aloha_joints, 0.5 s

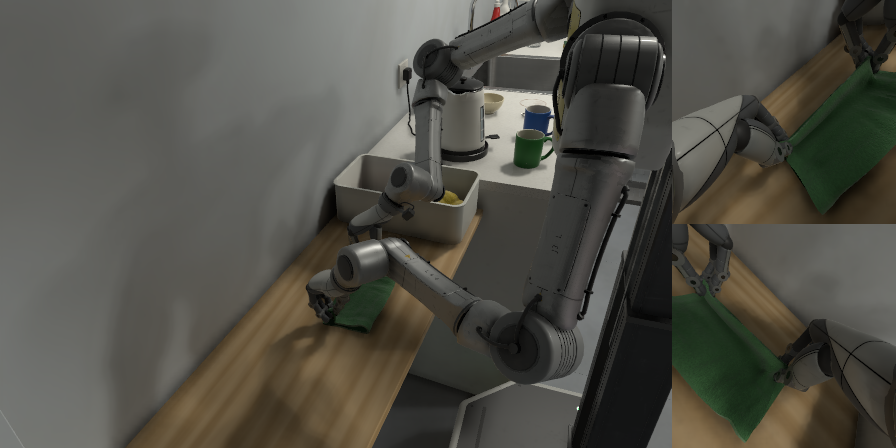R joints 63 25 -117 97 4 -53 120, 518 27 32, -3 8 -100, 95 31 0, 0, tips 17 44 135, 26 55 136, 3 50 135, -11 49 131. L joints 1 31 -31 107 18 -54 22, 518 230 31, -3 -8 -100, -96 29 0, 0, tips 19 -51 132, 20 -63 136, 5 -57 134, -12 -54 132. Torso joints 918. Camera 139 1014 818, 35 -77 -54, -92 -38 -6
[0.021, 0.533, -0.540, 1.861, 0.311, -0.945, 0.393, 0.00, 0.019, -0.051, 0.132, 0.020, -0.063, 0.136, 0.005, -0.057, 0.134, -0.012, -0.054, 0.132, 1.105, 0.444, -2.044, 1.689, 0.072, -0.933, 2.088, 0.00, 0.017, 0.044, 0.135, 0.026, 0.055, 0.136, 0.003, 0.050, 0.135, -0.011, 0.049, 0.131, 0.918]

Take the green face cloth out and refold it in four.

[0.020, 0.530, -0.540, 1.856, 0.306, -0.939, 0.392, 0.00, 0.020, -0.065, 0.125, 0.023, -0.046, 0.129, 0.006, -0.055, 0.132, -0.012, -0.058, 0.132, 1.098, 0.442, -2.042, 1.681, 0.066, -0.930, 2.088, 0.00, 0.019, 0.067, 0.124, 0.022, 0.041, 0.130, 0.006, 0.048, 0.132, -0.011, 0.056, 0.132, 0.919]
